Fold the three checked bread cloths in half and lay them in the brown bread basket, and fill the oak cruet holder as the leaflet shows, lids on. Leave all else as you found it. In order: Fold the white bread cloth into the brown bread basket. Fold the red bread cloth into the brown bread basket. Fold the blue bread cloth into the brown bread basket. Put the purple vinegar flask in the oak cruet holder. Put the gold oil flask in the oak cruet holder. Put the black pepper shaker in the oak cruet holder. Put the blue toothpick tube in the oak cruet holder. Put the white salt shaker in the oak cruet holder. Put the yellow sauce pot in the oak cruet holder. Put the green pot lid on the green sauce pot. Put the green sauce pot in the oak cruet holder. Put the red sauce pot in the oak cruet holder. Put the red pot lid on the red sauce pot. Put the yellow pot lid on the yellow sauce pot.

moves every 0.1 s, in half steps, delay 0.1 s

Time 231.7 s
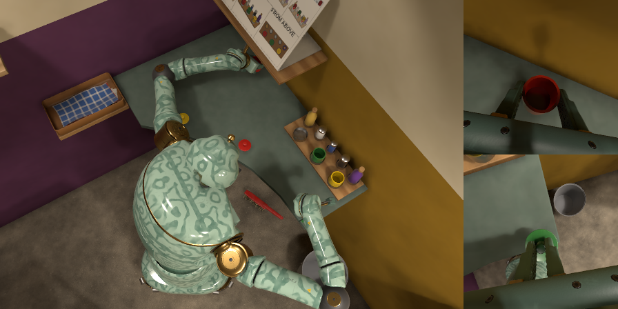C566 R578849347521597511548500412015e579793269 L540844517553570548567500426051e441822484

L528496425500508500500
L528496425500508500500
L529496428500510500500
L530496426498510500500
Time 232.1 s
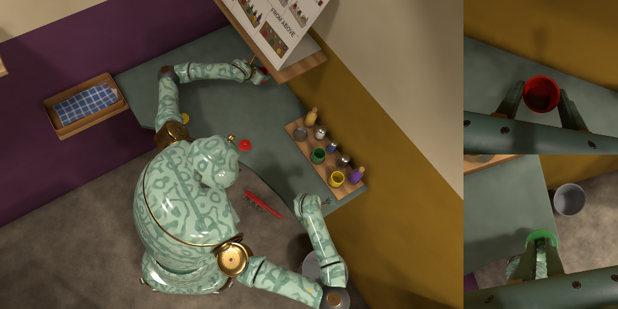C566 R578849347521597511548500412015e579793269 L546843501556569545563500422051e446824484

L528496425498508500500
L528496425500508500500
L528496425500508500500
L530496426500510500500
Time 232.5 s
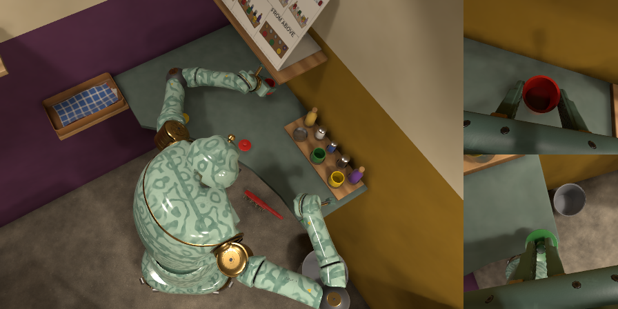C566 R578849347521597511548500412015e579793269 L552843486559570541558500418051e454828484

L531496428500508500500
L533498428500508500500
L537498431498508498500
L541500431498506498500
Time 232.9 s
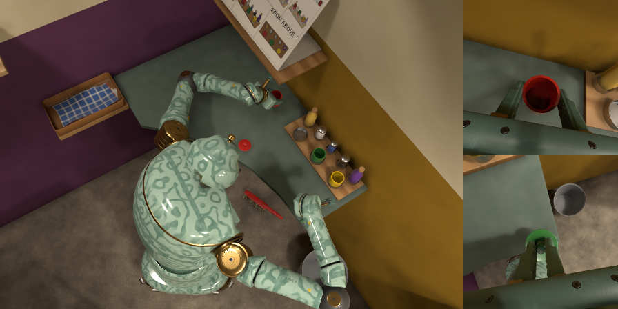C566 R578849347521597511548500412015e579793269 L559842470561570538553500415051e466831482

L545500434500506500500
L544500436500506500500e571516472
L544500436500506500500
L544502436500506500500
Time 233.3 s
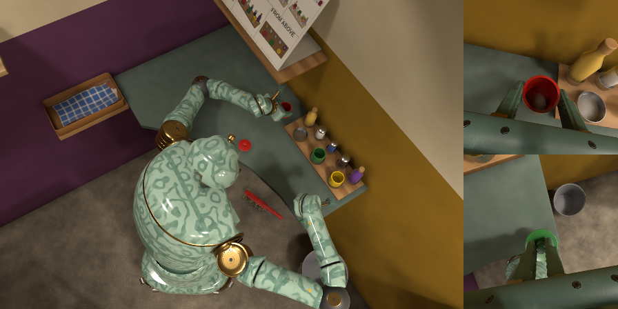C566 R578849347521597511548500412015e579793269 L568842456563570535549500413051e481834477

L545498434500506498500
L542500436
L539500445500504500500
L531500454500506500500
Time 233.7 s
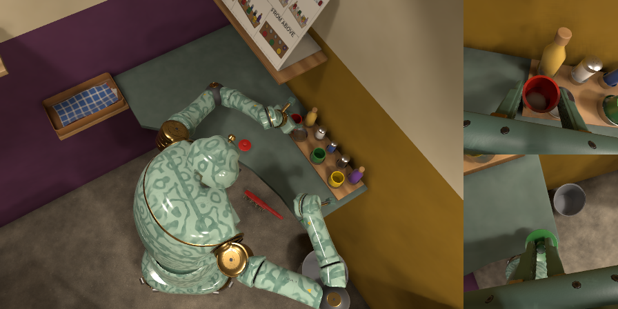C566 R578849347521597511548500412015e579793269 L577843442564569533546500411051e494835470

L522500465
L514498476
L508498487
hold
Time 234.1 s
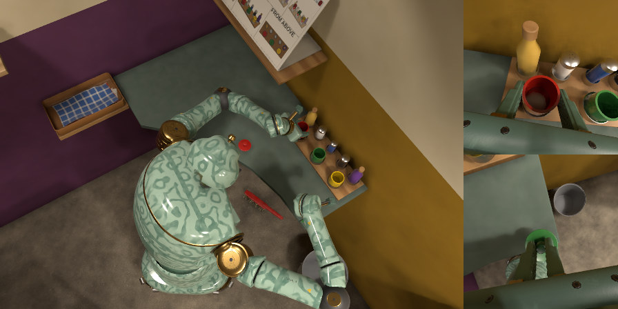C566 R578849347521597511548500412015e579793269 L583843435565569531543500410051e501835465

hold
hold
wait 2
L498500502
L498502502
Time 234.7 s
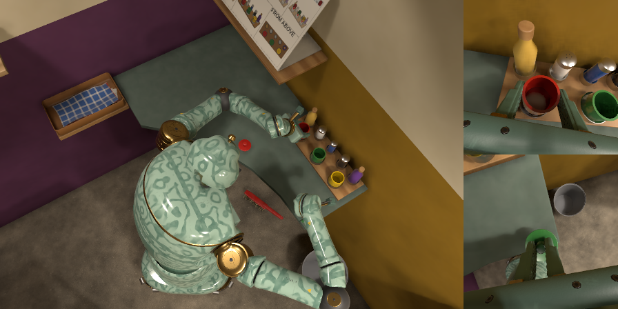C566 R578849347521597511548500412015e579793268 L583843434565569531543500410051e501835465

L498504502
L498506500
L498506500
L500504500
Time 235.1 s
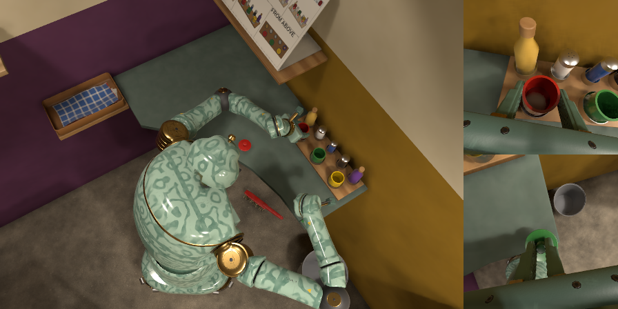C566 R578849347521597511548500412015e579793268 L583845434565569531543500410051e501835465

L500504500
L498506498
L498506498
L498506500
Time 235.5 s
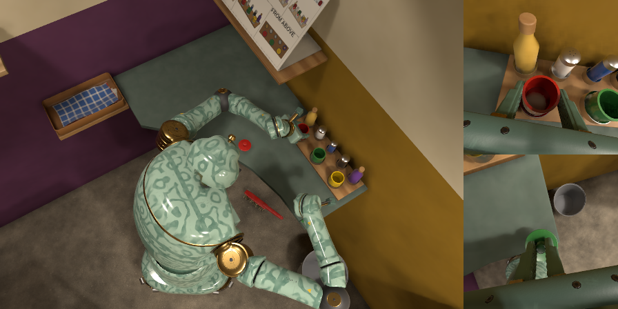C566 R578849347521597511548500412015e579793268 L583846434565569531543500410051e500836465

L498506500
L498506500
L500504500
L500504500
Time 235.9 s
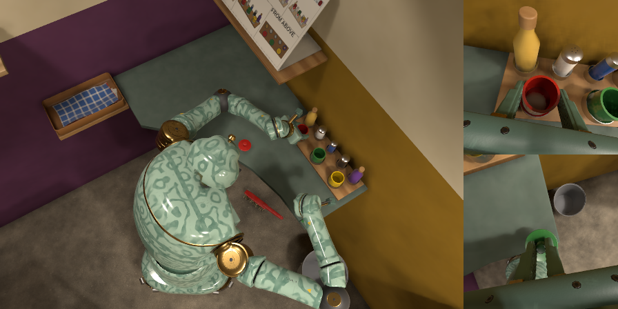C566 R578849347521597511548500412015e579793268 L583848434565569531543500410051e500837465

L498506500
L498506500
L498504498
L498504498
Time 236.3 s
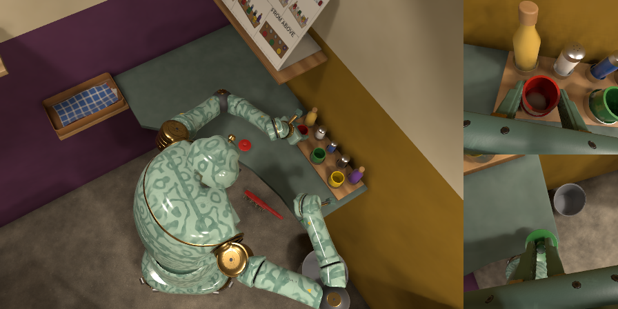C566 R578849347521597511548500412015e579793268 L583849434565569531543500410051e499838465

L498506500
L500506500
L498498500
hold
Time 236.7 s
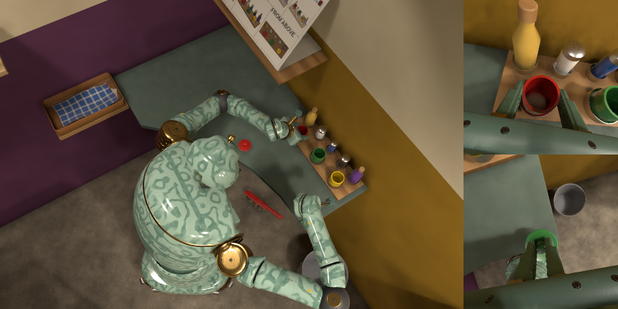C566 R578849347521597511548500412015e579793268 L583849434565569531543500410051e499838465

L500498500
hold
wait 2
L498498500500500500513
hold
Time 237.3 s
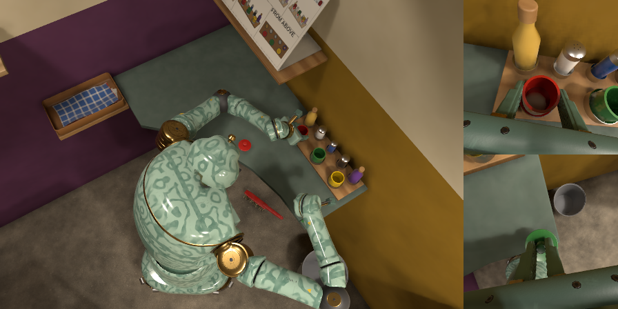C566 R578849347521597511548500412015e579793269 L583849434565569531543500410051e499838465

hold
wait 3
L498496500
R500498502 L494486497
R499496504 L489474494
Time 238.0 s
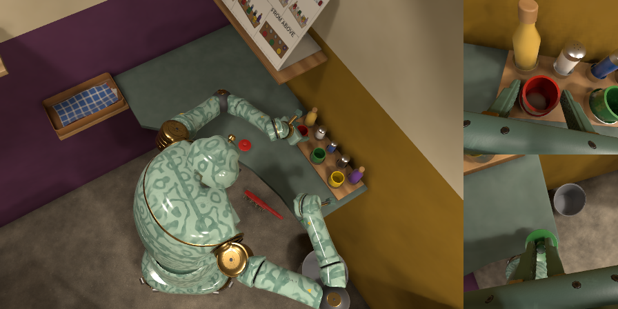C566 R578849347521597511548500412015e579793268 L583849434565569531543500410064e499838465

R499494506 L485462492
R501492508500498500500 L476454496
R502492512 L459452504498498502500
R501490518500496500500 L445458516497494506497
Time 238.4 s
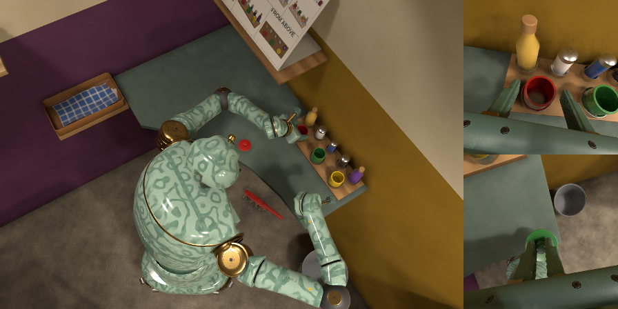C566 R579848348521597511548500412015e579793270 L580842433565569531543500410064e500834466

R500488524 L437472531497492508500
R500488524 L431486538495490507500
R500490524502498498500 L429492542495490507500
R501490522502496498500 L429494542495490507500
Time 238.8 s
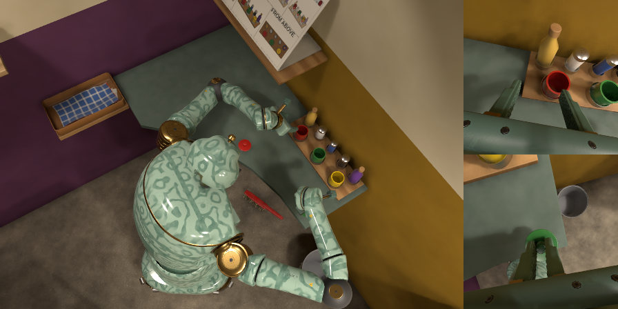C566 R579846353520597511550500413015e580791274 L567836439561573532548499412061e493827473

R501490522500496500500 L429496540495490509500
R502490525 L429496542495490509497
R502490525500498500500 L429494542495490509500
R503490523500496500500 L429494542495490509500
